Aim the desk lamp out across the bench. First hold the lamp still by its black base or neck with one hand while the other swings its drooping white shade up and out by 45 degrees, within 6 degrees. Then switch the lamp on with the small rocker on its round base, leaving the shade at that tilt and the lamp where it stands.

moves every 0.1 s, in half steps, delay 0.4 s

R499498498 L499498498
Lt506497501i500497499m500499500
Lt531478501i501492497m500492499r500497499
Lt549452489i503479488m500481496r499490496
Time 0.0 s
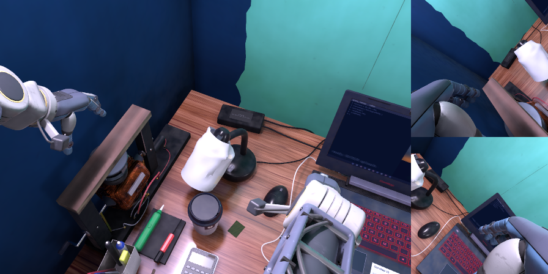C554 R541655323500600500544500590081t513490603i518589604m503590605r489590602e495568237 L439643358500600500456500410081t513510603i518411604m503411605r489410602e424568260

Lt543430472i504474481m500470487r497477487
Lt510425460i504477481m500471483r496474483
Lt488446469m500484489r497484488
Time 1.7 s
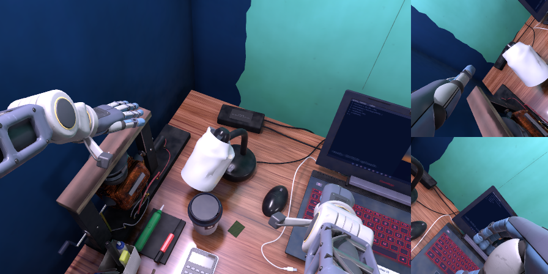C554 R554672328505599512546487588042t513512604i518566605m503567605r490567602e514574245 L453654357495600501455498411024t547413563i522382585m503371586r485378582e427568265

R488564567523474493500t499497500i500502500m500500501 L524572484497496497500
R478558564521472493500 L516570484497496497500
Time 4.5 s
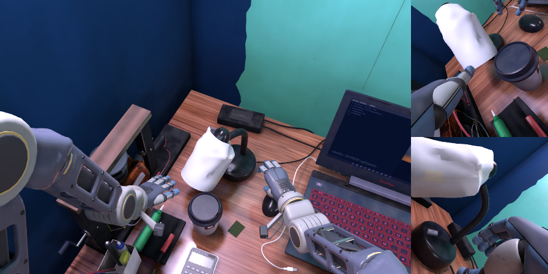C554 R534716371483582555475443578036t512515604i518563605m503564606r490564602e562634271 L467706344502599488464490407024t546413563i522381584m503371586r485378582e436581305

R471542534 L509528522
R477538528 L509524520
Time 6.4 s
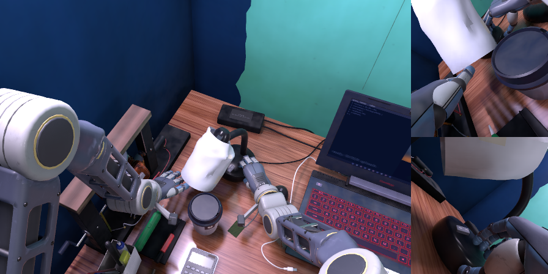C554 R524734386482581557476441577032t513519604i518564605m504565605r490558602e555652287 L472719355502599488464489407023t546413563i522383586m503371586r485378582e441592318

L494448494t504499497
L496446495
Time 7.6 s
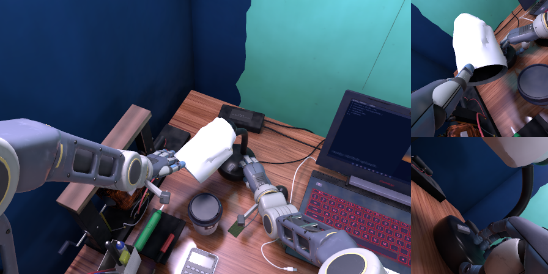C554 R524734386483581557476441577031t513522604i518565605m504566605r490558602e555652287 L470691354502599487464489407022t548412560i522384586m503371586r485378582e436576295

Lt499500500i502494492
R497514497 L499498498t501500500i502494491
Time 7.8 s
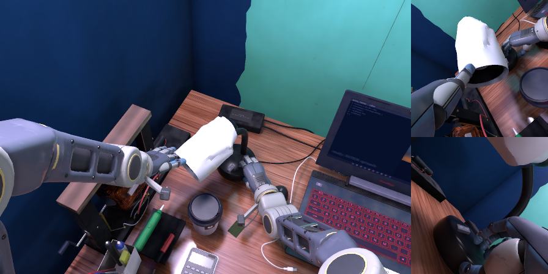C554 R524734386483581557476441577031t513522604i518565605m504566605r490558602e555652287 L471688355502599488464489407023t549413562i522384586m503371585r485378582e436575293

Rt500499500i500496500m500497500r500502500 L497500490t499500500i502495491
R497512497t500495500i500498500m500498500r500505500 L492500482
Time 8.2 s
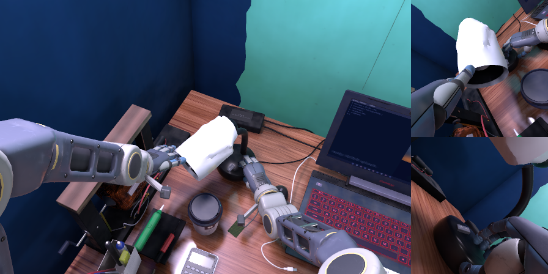C554 R524734386483581556476441577031t513522604i518565605m504566605r490558602e555652287 L471688355502599488464489407024t547413562i522382585m503370585r485378582e436575293

R495490497494498495500i500501500 L484468457i500498498
R494480500493494492500t500498500i500500499 L485448461i499502505
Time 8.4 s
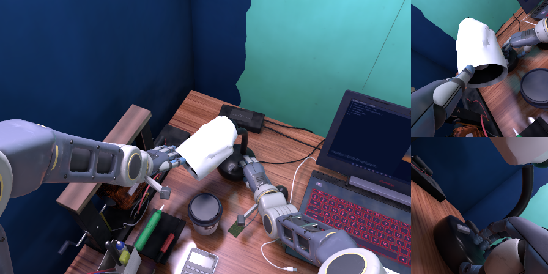C554 R524734386483581556476441577032t513521604i518565605m504566605r490559602e555652287 L470688353502599488464489407025t547413562i523381582m502370584r485378582e435575292

R490470501492490488500 L488434470i499504507
R485470500489488485500 L492430482i499504506
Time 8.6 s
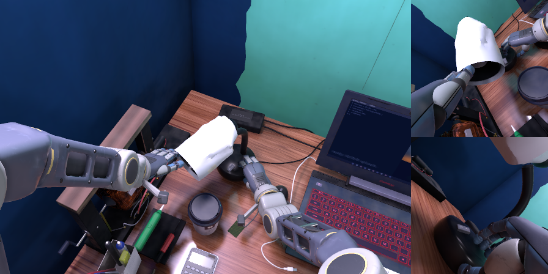C554 R524734386483581556476442577037t513516604i518566606m504567605r490564602e555652287 L469688350502599488464490407026t546413562i523378577m503371585r485378582e434573288

R482478502488486483500 L494426489i500502502
R482488502490486482500 L498426492i500500501
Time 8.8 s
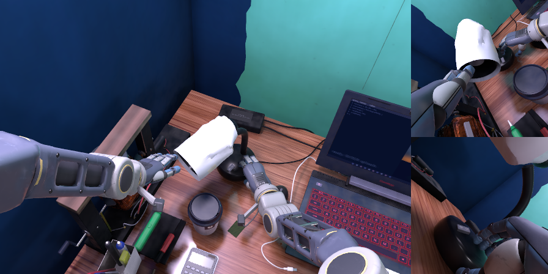C554 R523733386484583554474444578040t513513605i518566606m504566606r490566602e554649287 L468684346503599488464490407027t546413562i524376575m504371586r485378582e431571280

R488496502491488486500 L498432494
R494504500492492488500 L499440496
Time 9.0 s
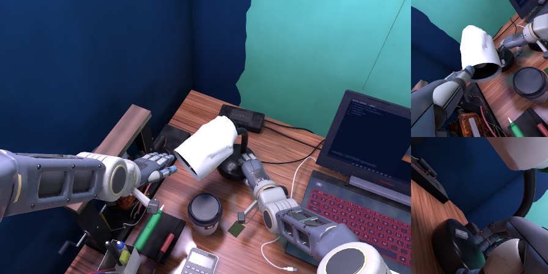C554 R523731386485584552469446579040t513513604i518565605m504565606r490566602e553646288 L467678344503599488464490407025t546413562i523378579m504371586r485378582e431570276

R496510499496496493500 L499454496i499500500
R497514499 L497466497i500501500
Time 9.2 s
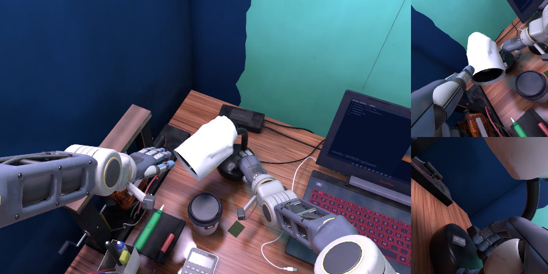C554 R520728386489588546460453579040t513513604i518566605m504565606r490566602e550641289 L466669342502599488464490407024t546413562i523380581m504371586r485378582e429568265

R499516498 L497482499
R499512498
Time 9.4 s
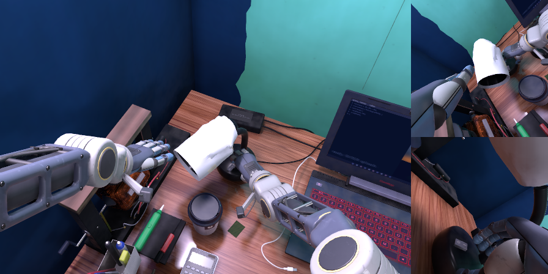C554 R520728386491589544456457579040t513513604i518566605m504565606r490566602e550640290 L466663342502599488464490407025t546413562i523379581m504371586r485378582e428568263

R499512498i500500501 L499498498i500501500
R499510498
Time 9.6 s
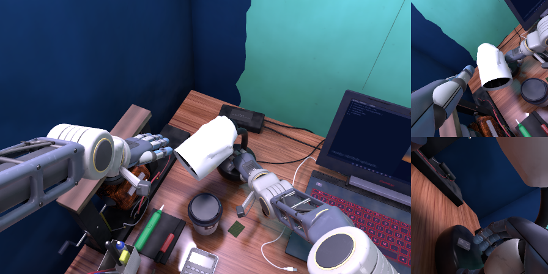C554 R519729386493590542453460579040t513513604i518566605m504565606r490566602e549640291 L466658342503599488464490407025t546413562i523379581m504371586r485378582e428568259

R499508498 Li500497496
Rm500501500
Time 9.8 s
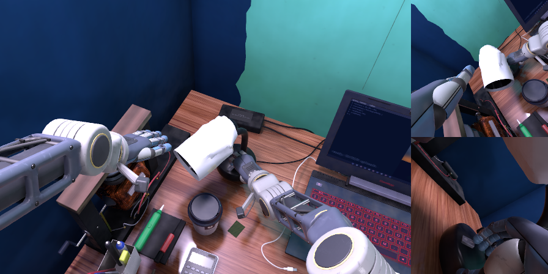C554 R519731386493590542453460579040t513513604i518566605m504565606r490566602e549642291 L466656342502599488464490407024t546413562i522381584m504371586r485378582e428568258

Ri500498500
hold
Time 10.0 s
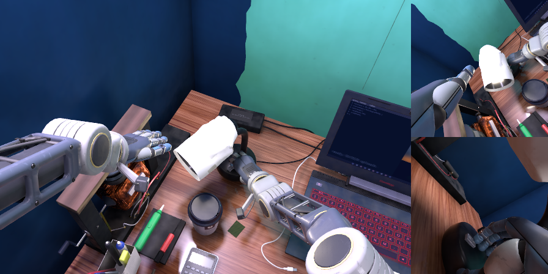C554 R519732386493590542453459579040t513513604i517567605m504565605r490566602e549643291 L466656342502599488464490407023t546413562i522382585m504371586r485378582e428568258

R497504499t500494500i501504500m499507500r500506500 Li500501500
R501494496t500489500i501510500m499514499r500511500 Li500498497
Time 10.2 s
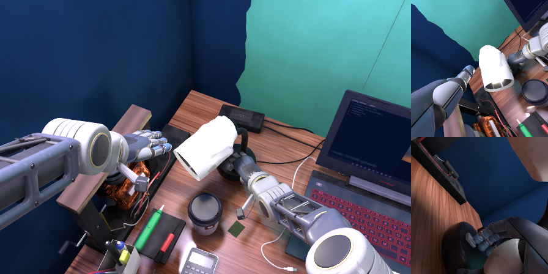C554 R519732386492590543453459578040t513513604i517567605m504565605r490566602e549643291 L466656342502599488464490407023t546413562i522383585m504371586r485378582e428568258

R503478491i501512500m500512500
R511460482i501510500m500505500
R519450469i500502500
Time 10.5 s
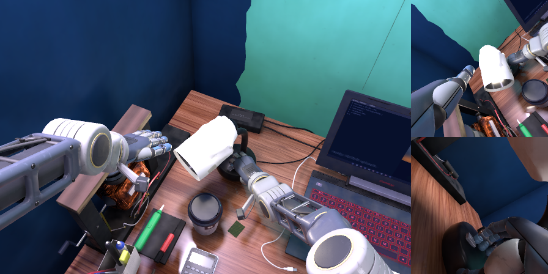C554 R519732386492590543453459578041t513513604i517567605m504566605r490566602e549643291 L466656342502599488464490407024t546413562i522382584m504371586r485378582e428568258

R530448455i499498500
R535450445m500499500e531456444
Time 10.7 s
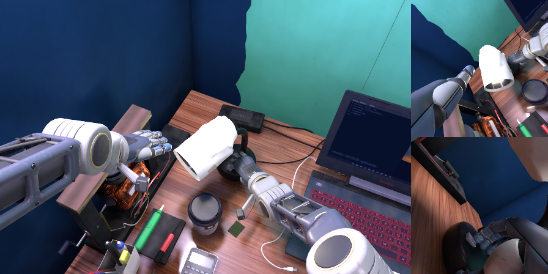C554 R520732386492590542453459578050t513508604i518570605m503572605r490571602e549642291 L466656342502599488464489407023t546413562i522383586m504371586r485378582e428568258

R538454440e531458438 Li500501500
R539458439500498500500e524460442 Li501498497
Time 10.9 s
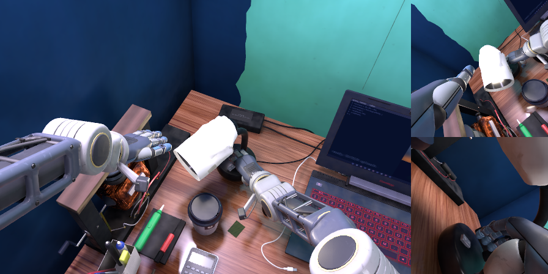C554 R521727384493590542453460579063t513503604i518579605m503578605r489577602e551636287 L466656342502599488464490407023t546413562i522382585m504371586r485378582e428568258

R536464442e517462446
R534470447
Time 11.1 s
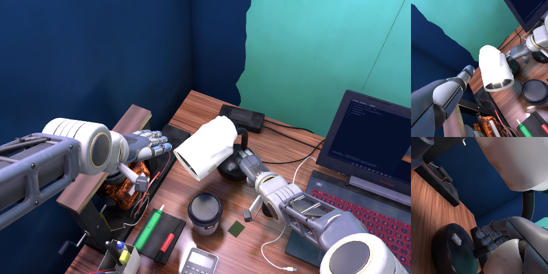C554 R524723380493590542453460579063t513502604i518578605m503577605r490577602e552633285 L466656342502599488464490407023t546413562i522382585m504371586r485378582e428568258

R525476461 Li500497496
R518482471
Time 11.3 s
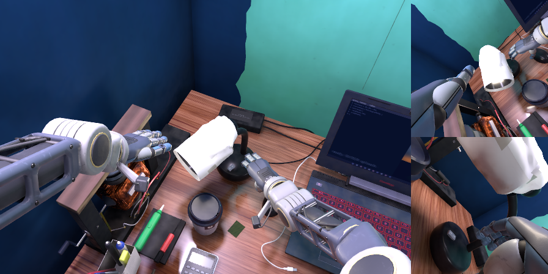C554 R529717372493590542453460579062t513502604i517577605m503577605r490577602e557626275 L466656342502599488464490407023t546413562i522383586m504371586r485378582e428568258

R509492482
hold
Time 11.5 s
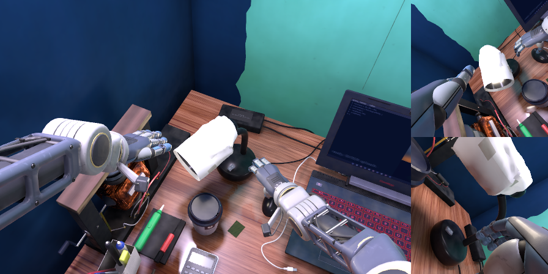C554 R532714368493590542453460578062t513502604i517577605m503577605r490577602e558624272 L466656342502599488464489407023t546413562i522383585m504371586r485378582e428568258

hold
hold
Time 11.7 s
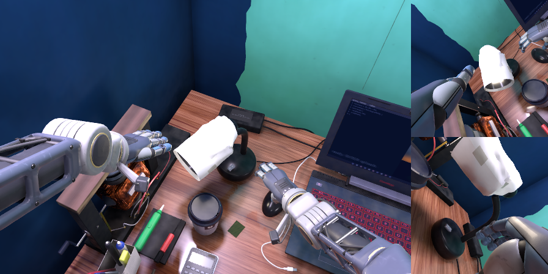C554 R535711363493590542453460578062t513502604i517577605m503577605r490577602e558621268 L466656342502599488464489407023t546413562i522382585m504371586r485378582e428568258

hold
hold
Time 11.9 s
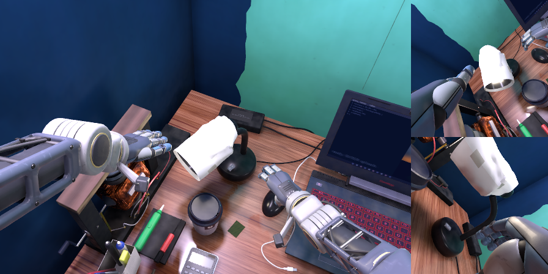C554 R537711361492590542453460578062t513502604i517577605m503577605r490577602e559620266 L466656342502599488464490407023t546413562i522382585m504371586r485378582e428568258

hold
hold
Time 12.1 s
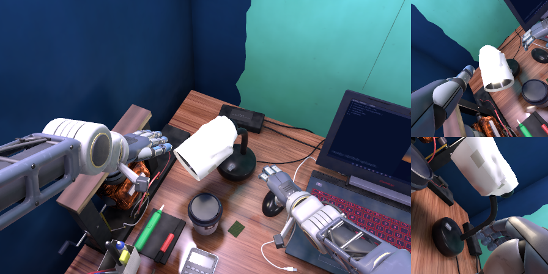C554 R537711361492590542453460578062t513502604i517577605m503577605r490577602e559620266 L466656342502599488464490407023t546413562i522382585m504371586r485378582e428568258

hold
Li500501500
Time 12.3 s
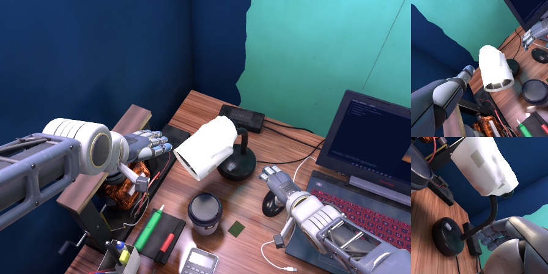C554 R537711361492590542453460578062t513502604i517577605m503577605r490577602e559620266 L466656342502599488464490407023t546413562i522382585m504371586r485378582e428568258

Li500498497
hold
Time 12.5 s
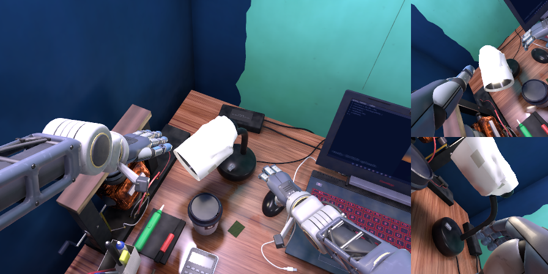C554 R537711361492590542453460578062t513502604i517577605m503577605r490577602e559620266 L466656342502599488464490407023t546413562i522382585m504371586r485378582e428568258

hold
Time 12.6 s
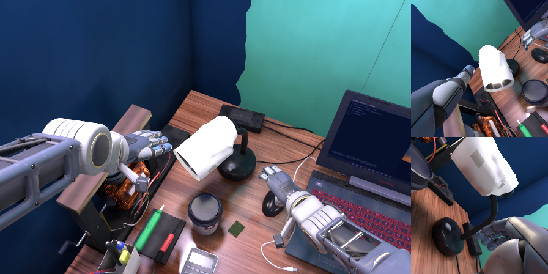C554 R537711361492590542453460578062t513502604i517577605m503577605r490577602e559620266 L466656342502599488464490407023t546413562i522382585m504371586r485378582e428568258

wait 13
Li500501500
Li501498497
hold
hold
Li500497496
done
